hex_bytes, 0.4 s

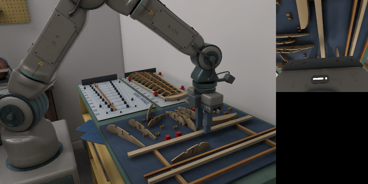R 183 344 602, 0 100 0, 39 0 -92, 28. Base. Camera 387, -2 34 94, 100 7 0

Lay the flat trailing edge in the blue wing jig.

7FC7FC871800800800BE8800800800
